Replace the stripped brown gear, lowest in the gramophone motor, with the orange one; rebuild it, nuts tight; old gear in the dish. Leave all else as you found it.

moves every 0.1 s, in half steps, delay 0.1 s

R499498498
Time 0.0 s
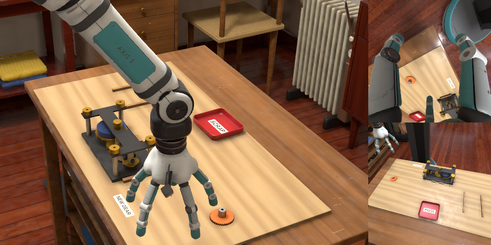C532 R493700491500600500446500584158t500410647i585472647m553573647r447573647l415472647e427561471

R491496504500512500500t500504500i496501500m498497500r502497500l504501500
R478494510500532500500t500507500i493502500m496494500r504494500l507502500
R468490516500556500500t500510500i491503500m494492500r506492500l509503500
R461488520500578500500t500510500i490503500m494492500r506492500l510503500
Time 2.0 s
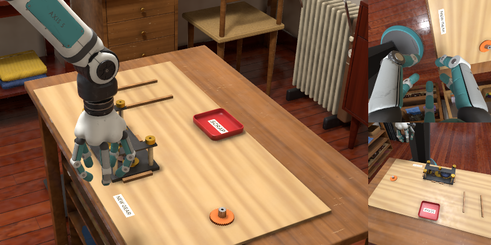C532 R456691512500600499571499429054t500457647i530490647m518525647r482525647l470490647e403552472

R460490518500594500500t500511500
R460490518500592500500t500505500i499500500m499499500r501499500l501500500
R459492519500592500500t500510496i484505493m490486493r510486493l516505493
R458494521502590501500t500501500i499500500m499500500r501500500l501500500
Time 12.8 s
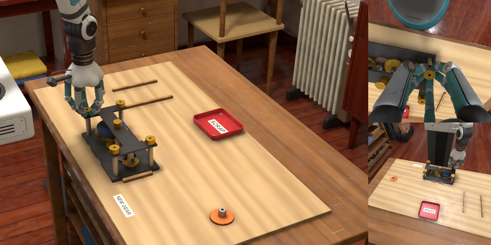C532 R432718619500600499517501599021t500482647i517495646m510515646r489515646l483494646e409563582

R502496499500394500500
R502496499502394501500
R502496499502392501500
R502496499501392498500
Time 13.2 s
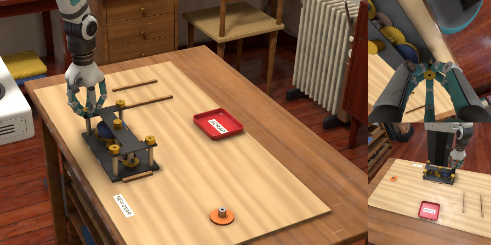C532 R432718619500600500442500581021t500482647i516495646m510515646r489515646l483494646e409563582

R501496498501394498500
R501496498500394500500
R501496498500394500500
R501496498502394501500i481507487m490482488
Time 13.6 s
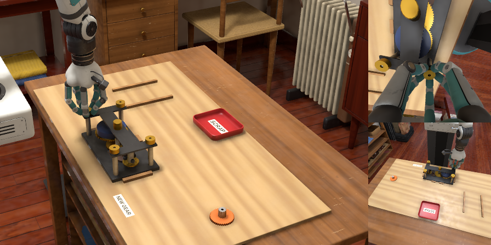C532 R432718619500600500401500515021t500482646i516495646m510515646r489515647l483494646e409563582

R501496498502394501500t500514492i482506489m491484489r509482489l519507489
R501496498500404500500t500507497i492503496m496492496r504492496l509503496
R501496498500420500500t500499500i500501500m500501500r501500500l501500500
R499496498500450500500i501500500r500501500l500500499
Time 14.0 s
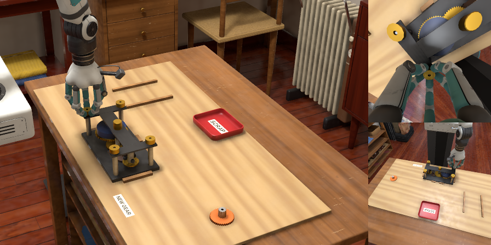C532 R432717619500600500418500443021t500482647i516495646m510515646r488516647l482494647e409563582

R499496498501480498500m501500500l500500499
Rt500500499i501500499m501500499r500500499l500500499
Rt500499499i501499499m501501499r499501499l499500499
Rt500495499i506498499m503504499r497504499l495499499
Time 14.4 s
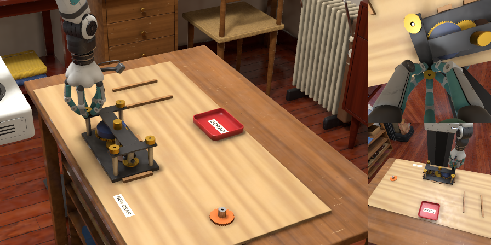C532 R432717619500600500433500426025t500480647i518495647m511517647r488517647l481493647e409562581

Rt500494500i506498500m504504500l494499500
Rt500496500m503502500r498502500l496499500
R499498498500502500500i502499501
R499500498500522500500
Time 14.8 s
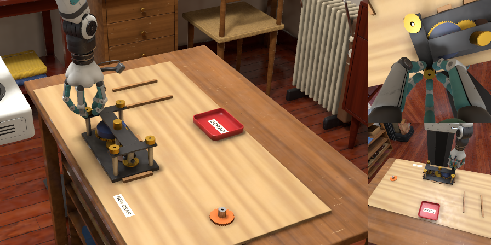C532 R432717619500600500433500426035t500475646i523493646m514520646r485520646l476492646e409562581

R501500498500548500500
R501500498502576501500
R499498498502596501500
R499498496500604500500
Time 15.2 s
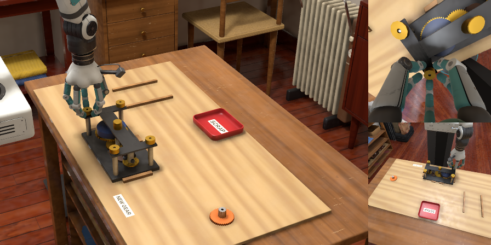C532 R432717619500600500412500452035t500475646i524493647m515520646r485520646l476492646e409563582

R499500498500604500500
R499500498500604500500
R499500498500606500500
R501498498500606500500
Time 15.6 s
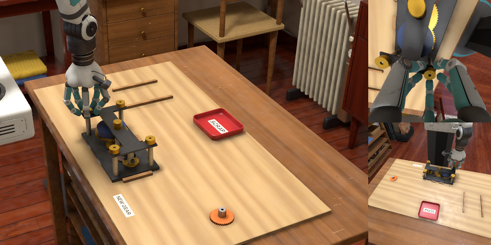C532 R432718619500600500402500518034t500475646i524493647m515520646r485520646l476492646e409563582

R501498498500606500500
R499498498500606500500
R499498498500606500500
R499498498500606500500
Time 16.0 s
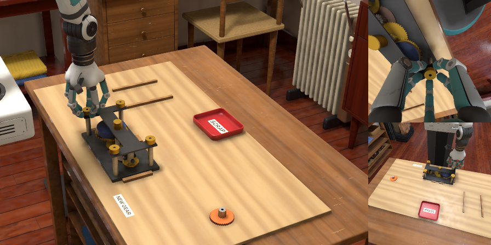C532 R432718619500600500452500588034t500475646i524493647m515520646r485520646l476492646e409563582

R501498498500606500500
R499498498500604500500
R499498498500604500500
R499498498500606500500
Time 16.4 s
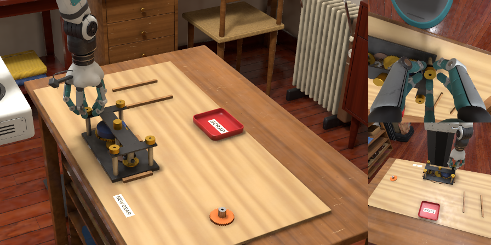C532 R432718619500600500518500598034t500475646i524493647m515520646r485520646l476492646e409563582

R501500498500606500500
R501500498500606500500
R501498498500606500500
R499498498501606498500
